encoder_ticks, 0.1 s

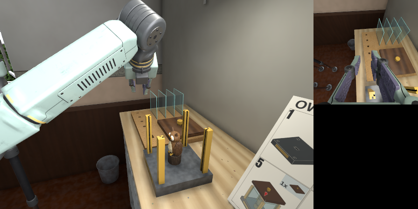R joints 62 87 -60 90 -51 96 -53, 706 -14 246, -5 73 -68, 100 7 0, 26. Torso joints 619. Base. Camera 705 -533 378, 11 93 -35, 99 -12 -1
2749,3032,1370,3076,1467,3135,1442,26,619,0,0,2048

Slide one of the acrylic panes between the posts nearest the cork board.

2734,3016,1349,2999,1437,3162,1370,26,619,0,0,2048
